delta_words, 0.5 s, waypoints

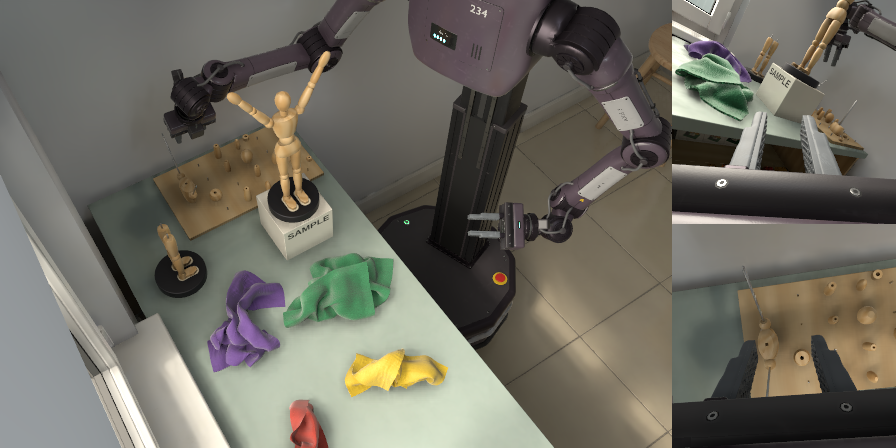R -378 1227 1144, -23 92 33, 87 4 49, 48. L 316 1366 962, -99 -12 -3, 2 -43 90, 30. Base. Camera 2207, -1 82 58, 100 2 0

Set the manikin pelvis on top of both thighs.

R away 1 tipaway 0 L away 1 tipaway 0 B515522455
